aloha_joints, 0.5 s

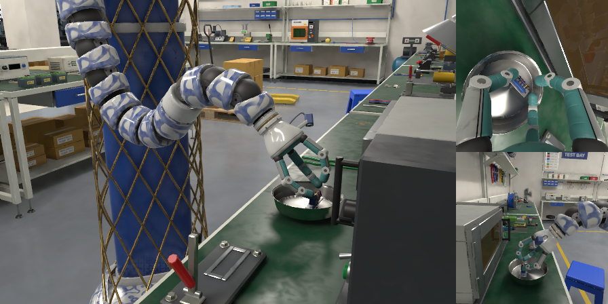R joints -31 7 -4 29 2 -31 48, 722 256 891, 51 49 -70, 85 -38 36, 39, tips 0 -34 147, 12 7 141, -29 19 147. Torso joints 582. Camera 1428 -164 1209, -91 29 -30, 30 95 -1
[-0.538, 0.125, -0.065, 0.499, 0.038, -0.533, 0.835, 0.28, 0.000, -0.034, 0.147, 0.012, 0.007, 0.141, -0.029, 0.019, 0.147, 0.582]

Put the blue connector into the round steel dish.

[-0.528, 0.089, -0.077, 0.579, 0.063, -0.561, 0.814, 0.62, 0.000, -0.057, 0.146, 0.048, 0.028, 0.146, -0.050, 0.029, 0.146, 0.582]
